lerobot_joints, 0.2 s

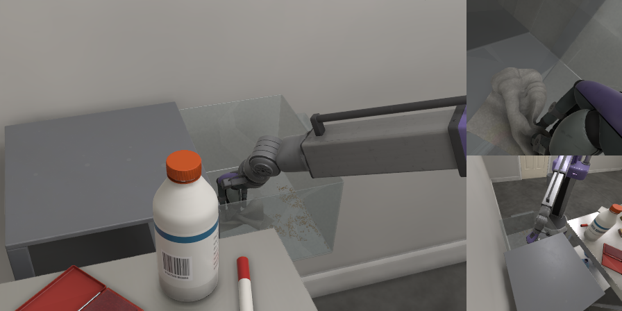R joints -4 65 252 -18 -36 47, 811 36 19, -3 17 -99, 87 -47 -11, 0, tips 18 42 120, 21 57 122, 3 47 122, -12 47 119, -28 49 106. Torso joints 696. Camera 282 907 942, 41 -69 -60, -85 -52 1
{"j1.pos": -3.6, "j2.pos": 64.9, "j3.pos": 252.0, "j4.pos": -17.9, "j5.pos": -36.3, "j6.pos": 46.8, "grip.pos": 0, "thumb_x.pos": 17.6, "thumb_y.pos": 41.7, "thumb_z.pos": 119.9, "index_x.pos": 21.0, "index_y.pos": 56.9, "index_z.pos": 121.6, "middle_x.pos": 3.4, "middle_y.pos": 46.9, "middle_z.pos": 122.3, "ring_x.pos": -12.2, "ring_y.pos": 47.4, "ring_z.pos": 119.2, "little_x.pos": -28.0, "little_y.pos": 49.4, "little_z.pos": 105.8, "t1.pos": 695.6}

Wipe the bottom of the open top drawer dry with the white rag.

{"j1.pos": -4.4, "j2.pos": 64.6, "j3.pos": 241.2, "j4.pos": -12.2, "j5.pos": -36.5, "j6.pos": 43.2, "grip.pos": 0, "thumb_x.pos": 22.0, "thumb_y.pos": 77.6, "thumb_z.pos": 95.0, "index_x.pos": 19.1, "index_y.pos": 32.4, "index_z.pos": 110.2, "middle_x.pos": 6.0, "middle_y.pos": 34.3, "middle_z.pos": 114.8, "ring_x.pos": -12.2, "ring_y.pos": 47.4, "ring_z.pos": 119.2, "little_x.pos": -28.0, "little_y.pos": 49.4, "little_z.pos": 105.8, "t1.pos": 695.6}
